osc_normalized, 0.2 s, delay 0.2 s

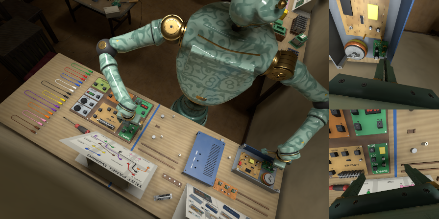R 394 -313 130, 0 1 -100, 0 100 1, 110. L 292 514 98, -5 35 -94, -97 19 13, 5. Base. Camera 691 -104 1034, -45 -7 -89, -33 94 10

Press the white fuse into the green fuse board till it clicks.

[0.000, 0.000, 0.000, 0.000, 0.000, 0.000, -1.00, 0.000, -0.001, -0.062, 0.005, 0.004, 0.008, 1.00, 0.000, 0.000, 0.000]
